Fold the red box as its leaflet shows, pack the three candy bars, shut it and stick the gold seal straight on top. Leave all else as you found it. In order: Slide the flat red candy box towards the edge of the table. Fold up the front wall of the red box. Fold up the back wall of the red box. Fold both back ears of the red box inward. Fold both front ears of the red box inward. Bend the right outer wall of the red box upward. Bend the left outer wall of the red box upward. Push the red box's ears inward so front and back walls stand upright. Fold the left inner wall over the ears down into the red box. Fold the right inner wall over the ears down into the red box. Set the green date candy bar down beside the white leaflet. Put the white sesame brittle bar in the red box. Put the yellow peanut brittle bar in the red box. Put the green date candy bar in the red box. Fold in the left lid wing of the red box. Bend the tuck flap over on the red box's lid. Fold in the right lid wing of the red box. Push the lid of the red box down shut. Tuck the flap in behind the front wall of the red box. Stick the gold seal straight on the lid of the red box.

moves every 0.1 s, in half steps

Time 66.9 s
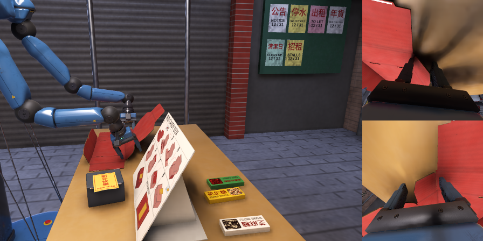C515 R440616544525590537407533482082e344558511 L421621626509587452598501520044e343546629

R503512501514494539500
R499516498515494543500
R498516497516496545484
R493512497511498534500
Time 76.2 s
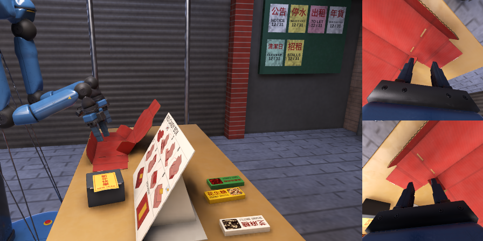C515 R408596540530595505533485593044e320563509 L392597615530595507435515574044e298563612

R447498471522572514500 L444496506473428506500
R444502475523572509500 L443502502476426500500
R444508478522572504500 L443508497478426496500
R446512481522574500500 L442510496480426492500
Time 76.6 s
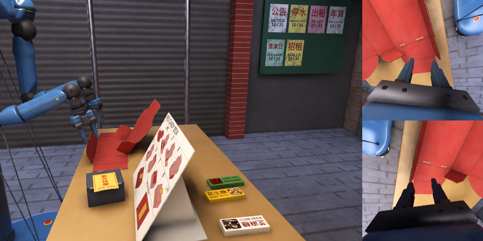C515 R396597534527596506578474558044e309563504 L380598615528596504406526524044e288563612

R453512484521566498500 L447510497483434492500
R459510486516556499500 L457510497486444493500
R472506490512540499500 L470508498488458493500
R484504494507524500500 L483506500492474496500
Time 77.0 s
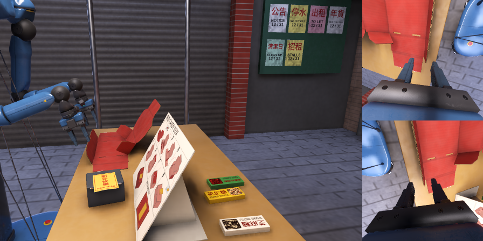C515 R388599532531595506592469522044e298561500 L371599615531595506406531485044e276561612

R493504497504512499500 L493502500497488499500
R497502499
L500500500500500500500
hold
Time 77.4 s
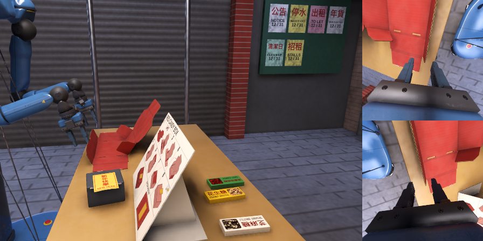C515 R387600532531595506593468518044e296561499 L371600615531595506407531481044e274561612

R500502500 L499502498
R504508499 L502508499
R509516499501500497500 L504518499501500497500
R514530500501498494500 L511530498502498492500
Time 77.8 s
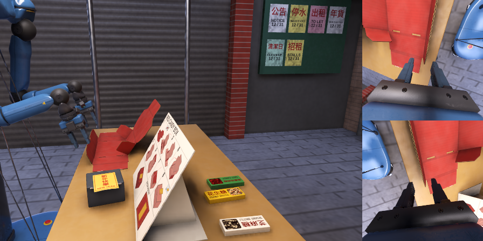C515 R388602531532594506593467519044e296561499 L371603615532594507407533481044e274561612

R518544498502496492500 L511544495502496492500
R522550497502496489500 L514548496502496489500
R522546497502498489500 L512546497502498489500
R516534499502498492500 L509536496
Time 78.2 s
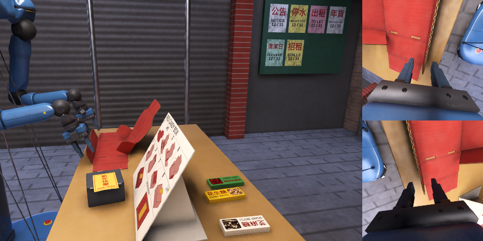C515 R393613531539592509590460520044e295561499 L374613614539592509410540480044e272560613

R511522498501498494460 L506522498499498496460
R506510498501500497460 L503510501501498497460
R500502500500500500460 L500502500502500499460
L500498500500500500465
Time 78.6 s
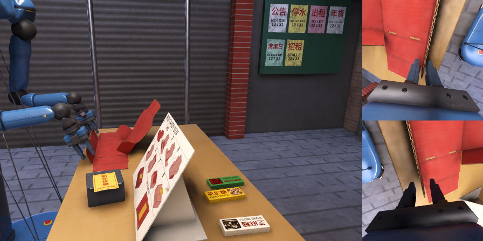C515 R394615531540591509589459521030e295561500 L375615614540591509411541479013e271560614

R500500500500500500463
L500500500
hold
hold
R501498502500498500500 L502498499502502499500
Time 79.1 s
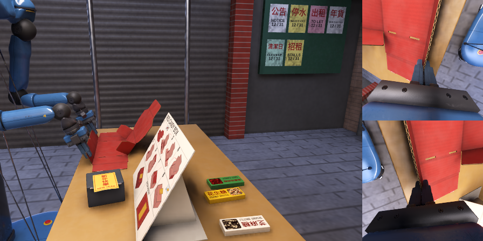C515 R394615531540591509589459521006e295561500 L375615614540591509411541479006e272560613

R507496503494486499500 L507496500506514501500
R513494505488470496500 L513494501512530504500
R518492509479454495500 L522492500521548505500
R522488514474440493500 L527488497526560507500
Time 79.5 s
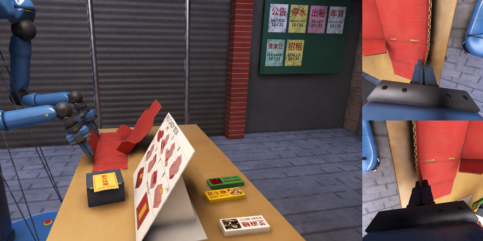C515 R397614532540591509581460543006e297561500 L377614614540591509408540503006e274561613

R522488519469432494500 L529486493531566506500
R521488524468430492500 L529488490531570506500
R518488527468430492500 L528490484531570506500
R513490530469430494500 L527490479531570506500
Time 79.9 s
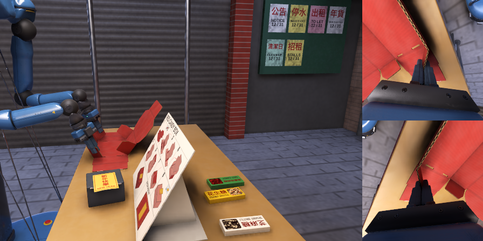C515 R401611536540591509545472585006e303562502 L384611612540591509423529557006e280562613

R510492532471430493500 L522492475532570508500
R505494533471430493500 L520494472532570508500
R501496533469430494500 L516496470531570506500
R496498534469430494500 L513496469531570506500
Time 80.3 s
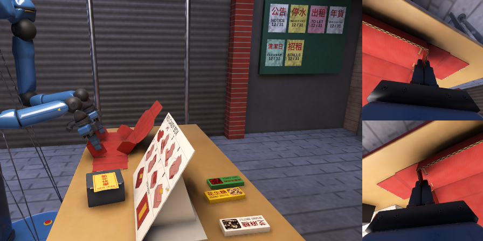C515 R403610544540591509492494599006e308563503 L388610606540591509464506593006e286563613

R491500533469430494500 L508498468531570506500
R487502531469430494500 L502502467529570507500
R483504528469430494500 L498504468529570507500
R481506525471432493500 L493504468531570506500
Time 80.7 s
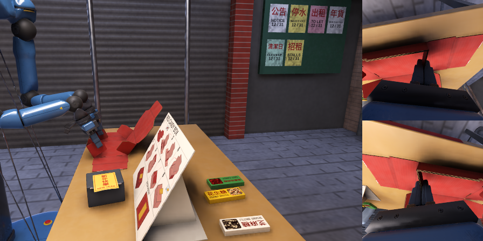C515 R400610551540591509442518580006e309563503 L389610599540591509517483597006e288563613

R479506519472436495500 L491506472528564505500
R480508516475442495500 L489506476523558506500
R483508511481456496500 L489504483518544505500
R489504505487472499500 L493504490511528502500
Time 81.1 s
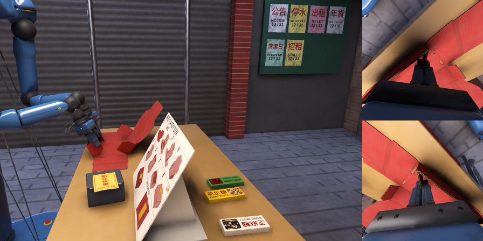C515 R396612554541591510416533544006e308563501 L387612593540591510556468577006e288563614

R499500498498498501500 L500498500500502500500
R510498493509526503500 L507494510488476496500
R519494485521548505500 L511492519479452495500
R523494480527564508500 L513490527471436493500
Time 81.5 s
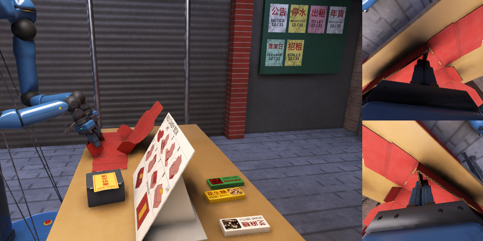C515 R397611553540591510423528558006e308563502 L388611595540591509543472586006e288563614

R522492475530570509500 L510492532468430492500
R520494472531570506500 L505492533470430491500
R516496470529570507500 L498494533470432491500
R512498471528564505500 L497498531473436492500
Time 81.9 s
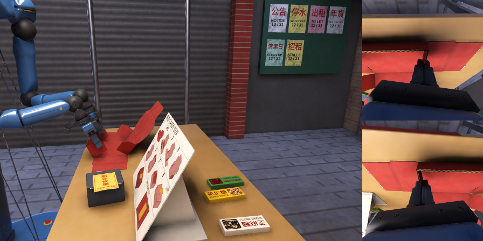C515 R402610547540591510465505593006e309563503 L389610602540591509491495599006e287563613

R507500474522554504500 L496498527477446494500
R504500481518542505534 L495500521482458495534
R502500489509524503500 L495502511492476498500
hold
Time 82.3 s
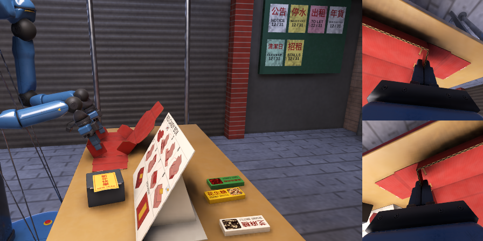C515 R403610543540591509496491600006e307563503 L388610606540591509460509591006e286563613

L500498500500500500500
hold
hold
hold
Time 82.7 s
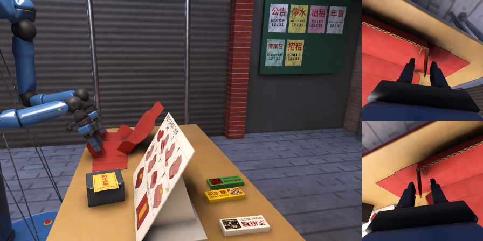C515 R403610543540591509496492600040e308563503 L388610606540591509459509591040e286563613

hold
R500498500
R498490501 L499492498
R497478499 L497480499
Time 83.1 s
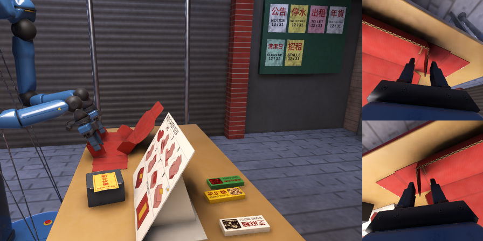C515 R403608543540591509496492600040e308563503 L388608606540591509460509591040e286563613

R494462499 L496464501
R495448496500500500520 L494452499
R502444489499498503500 L502444492497502502500
R513448479500494507500 L509446482492506503460
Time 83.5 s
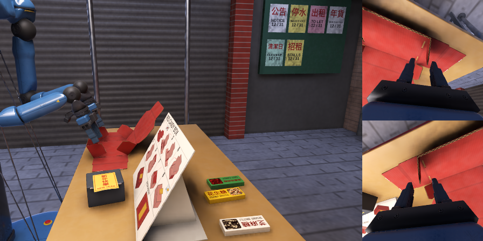C515 R402597541538592510495492600055e308563504 L388598605540592507461510591040e287563613

R531464464499490513500 L526462468486514507500
R546482450495486518500 L544482454478520510500
R560500438495484521500 L559500441473524513500
R567514431494482523534 L565514435468526514500
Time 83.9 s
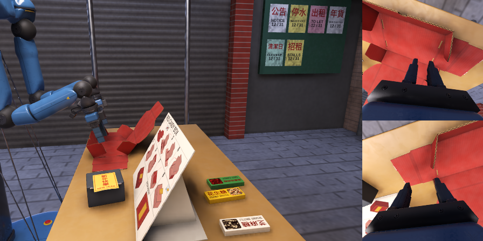C515 R413594529524596511485493599067e322563508 L398595594531594485474524594019e301563611

R560530438495484521500 L558530439470524513500
R545544453497486517500 L545544453476520511500
R528554469498492511500 L526554470484512506500
R513558484498496504500 L512558485492506503500
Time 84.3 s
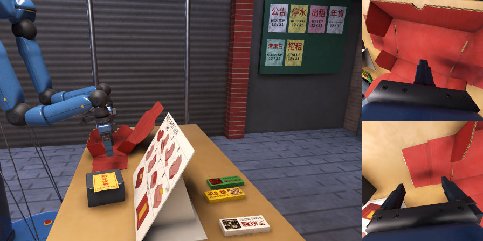C515 R422605520512599510477493597094e336560508 L407605585521592467484536592000e315560610

R503548493498498501500 L501548494
R499532498 L499532498499500498500
R501516502 L498516501
hold
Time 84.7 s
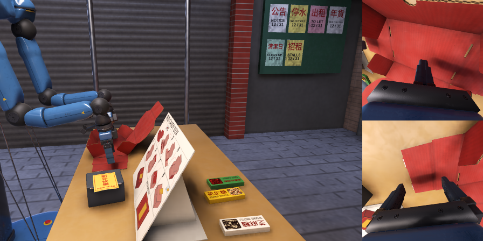C515 R423611520511599510476493597094e336560508 L407611584521592466484537591000e315560610

L500500500
hold
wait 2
R497498499
hold
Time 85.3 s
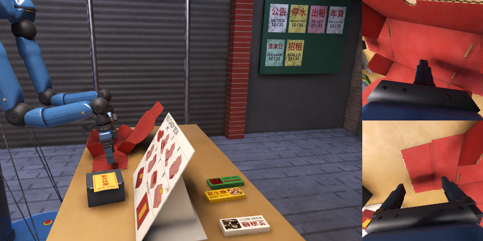C515 R422611520512599510477493597094e336560508 L407611584521592466484537591000e315560610

L498498501
hold
hold
hold
R500510500499500503500 L499512498
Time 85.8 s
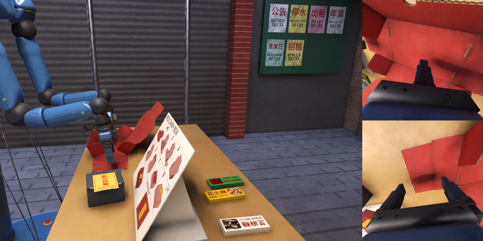C515 R422611520512599510477493597094e336560508 L407611585521592466484537591000e314561610

R500522500498500508500 L501526497
R501532502496500512500 L502536499
R501538502496500512500 L503542498500502500500
R500536500497502509500 L502540499
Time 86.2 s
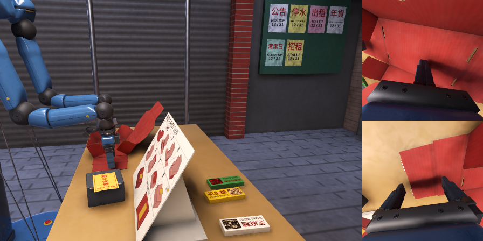C515 R423618520504600508477493597094e341559509 L407619584521592466485537592000e315560610

R500530500498502508500 L500532500
R498518501 L500522500
R499510503 L500520500
R499508510 L500522500
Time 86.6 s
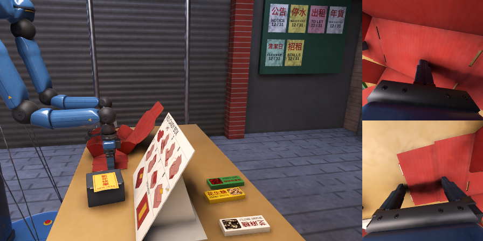C515 R422622520500600507478493597094e343558509 L407622584521591466485538591000e316560610

R501506519
R498504526
R498502523
R498498516506500501500
